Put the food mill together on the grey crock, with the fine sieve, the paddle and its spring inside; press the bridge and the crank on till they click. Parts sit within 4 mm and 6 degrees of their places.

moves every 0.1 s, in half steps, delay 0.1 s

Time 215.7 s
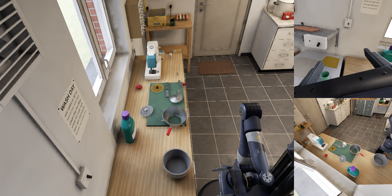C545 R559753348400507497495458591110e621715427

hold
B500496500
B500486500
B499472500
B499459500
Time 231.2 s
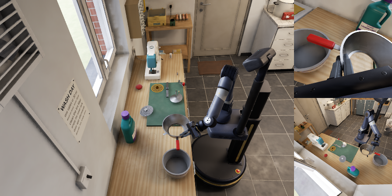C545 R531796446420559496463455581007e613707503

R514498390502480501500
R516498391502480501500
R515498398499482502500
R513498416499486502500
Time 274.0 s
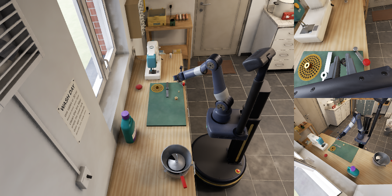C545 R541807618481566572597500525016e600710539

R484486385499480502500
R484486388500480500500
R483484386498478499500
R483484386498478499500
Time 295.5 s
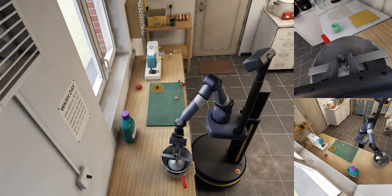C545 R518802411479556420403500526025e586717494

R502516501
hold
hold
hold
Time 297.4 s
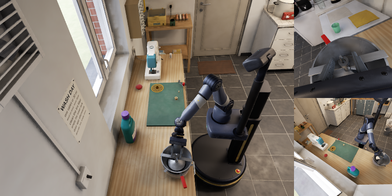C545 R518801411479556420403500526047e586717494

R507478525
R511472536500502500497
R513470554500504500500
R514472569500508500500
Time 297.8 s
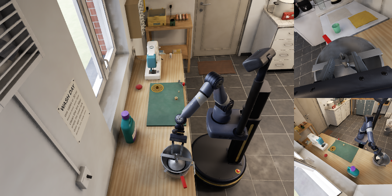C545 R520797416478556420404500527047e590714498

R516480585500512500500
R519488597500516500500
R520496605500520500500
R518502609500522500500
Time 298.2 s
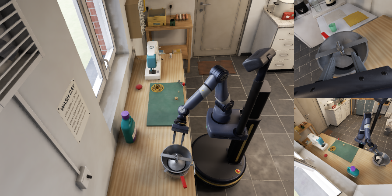C545 R523793433471556422406500535044e599709508

R519504615501524498500
R519504615501524498500
R519504615502524501500
R519506615502524501500
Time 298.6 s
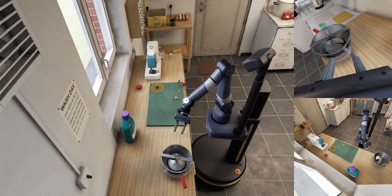C545 R527794457459556428414501550044e612705516

R519506615501524498500
R517506614501522498500
R517508614500522500500
R517510614500524500500
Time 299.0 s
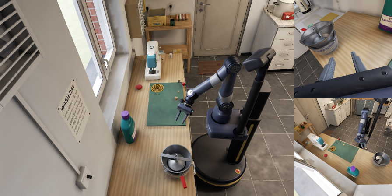C545 R531795482447556437423500564044e623704520

R517512614503524500500
R519514615503524500500
R519516612501524498500
R519516615501524498500
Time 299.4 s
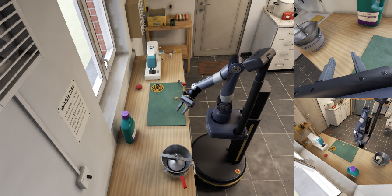C545 R536798509435556448437500578044e628704518

R519518618501524498500
R519518615500524500500
R518518616500524500500
R519516615501524498500
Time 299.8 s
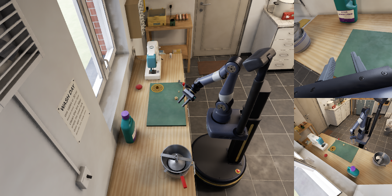C545 R540801530428556459450500587044e624704520

R520518616501524498500
R520518616501524498500
R519520618501524498500
R520522616501524498500
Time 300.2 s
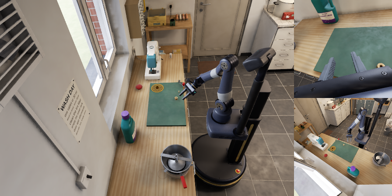C545 R544804555423557472466501594044e618705529

R522524615501524498500
R522526615500524500500
R520528613500524500500
R520528613501524498500
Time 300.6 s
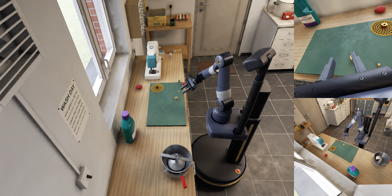C545 R549810582419557487485501599044e615709547

R522528615501524498500
R522530615501524498500
R522530615501524498500
R523528610500524500500
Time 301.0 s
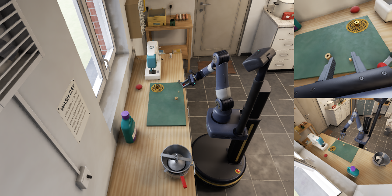C545 R553815604418557500500501600044e614713557

R523528610502524501500
R521526604503522500500
R519522591501520498500
R515518574500518500500
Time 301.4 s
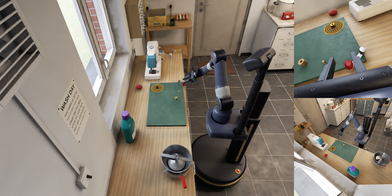C545 R558822629419557515518500598044e615722572

R510512552500512500500
R508508531501508498500
R504502514
R500500503
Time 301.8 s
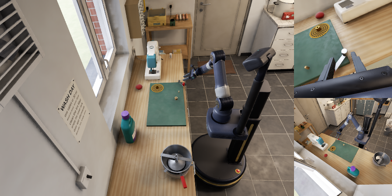C545 R560824639421557521526500597044e615724576

hold
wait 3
R498498496
hold
R500500497
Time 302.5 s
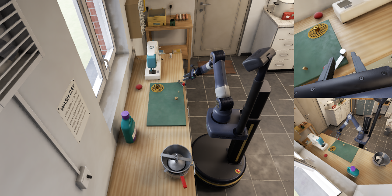C545 R560824639421557521526500597044e615724576

hold
hold
R492506501
R480514504
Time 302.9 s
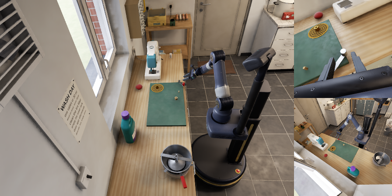C545 R560824639421557522526500596044e615724576

R467524508
R458530508
R458530508
R465526509
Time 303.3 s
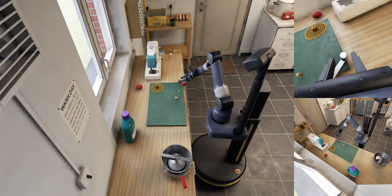C545 R552830641421558521526500597044e611728580

R476516506
R487508502
R494504500
hold
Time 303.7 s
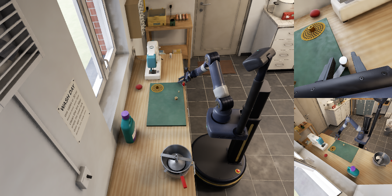C545 R548833643421558521526500597044e607732583

hold
R501498498500500500460
R501498498500500500460
R501498498500500500460
R500498497500500500465
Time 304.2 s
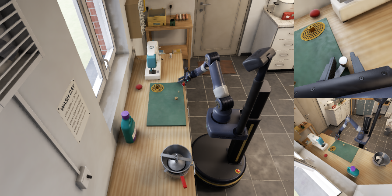C545 R548834643421557521526500597034e607732583

hold
hold
hold
hold
R500492500
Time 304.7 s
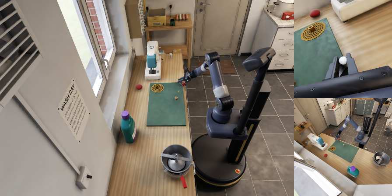C545 R548833642421558521526500597021e607732583

R500484500
R501472498
R500462497
R498450490500498500500
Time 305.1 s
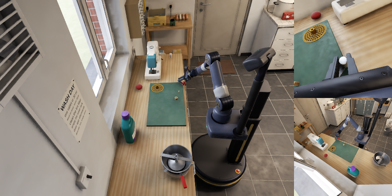C545 R548829642421557521526500597021e608730581

R497446479500496500500
R495448461500492500500
R492458442500488500500
R489468421500484500500
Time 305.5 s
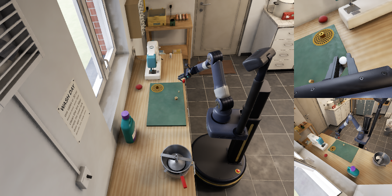C545 R547818635420558517521500598021e609721571

R487476403500482500500
R485480393500480500500
R483484389499478502500
R483484386499476502500
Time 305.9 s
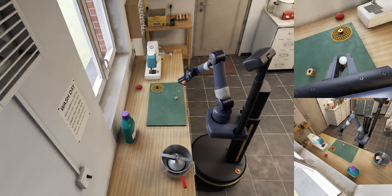C545 R543813613418557506507500600021e610715560

R484484388500476500500
R484484388498476499500
R484484390498478499500
R484484390500478500500
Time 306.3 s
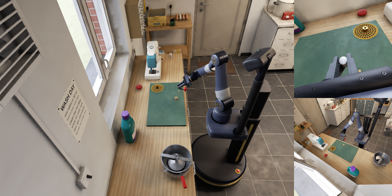C545 R540811592419558494492500600021e610711551

R485484386499478502500
R486484389499478502500
R484484388500478500500
R484484390500478500500
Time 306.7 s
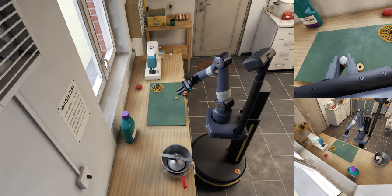C545 R537807564421558479475500597021e613706535

R486484389499476502500
R486484392499478502500
R486484392498478499500
R486484389498478499500
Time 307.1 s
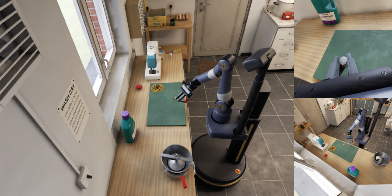C545 R534804543425557468461500592021e616705528

R486484392499478502500
R486484389499478502500
R486484389500478500500
R487484390500478500500
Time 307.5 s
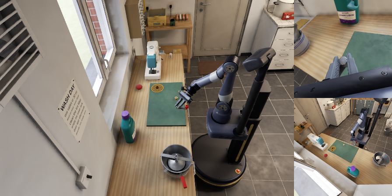C545 R531801519431558456446500584021e621704522

R486484392499478502500
R486484389497476500500
R486482392498478499500
R486484392500478500500
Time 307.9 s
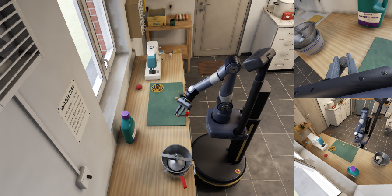C545 R528798492440558444432500573021e622704520

R486484389499478502500
R486484392497478500500
R487484393498478499500
R486484392500478500500
